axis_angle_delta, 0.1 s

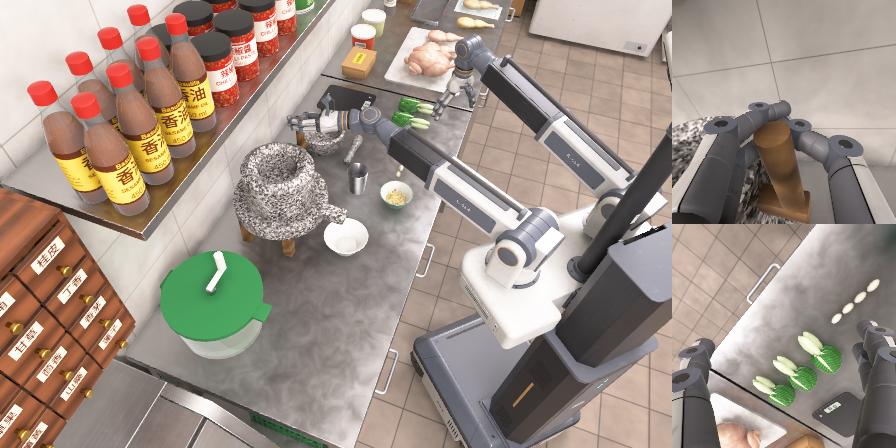R 664 -13 231, 0 0 -100, 0 100 0, 126, tips 0 -75 146, 12 74 147, -12 74 147. L 696 572 346, 52 85 -13, 81 -53 -24, 0, tips 0 -2 140, 12 -2 144, -12 0 145. Camera -446 923 1349, 57 -25 -79, -40 -92 1

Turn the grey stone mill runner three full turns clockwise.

right position: 0.0 0.0 0.0; rotation: 0.36 -0.92 -0.15 0.1
left position: -0.2 0.0 0.0; rotation: 0.04 -0.12 0.99 0.2; thumb: 0.0 -2.1 -1.5; index: 0.0 1.8 -1.0; middle: 0.0 2.0 -1.2
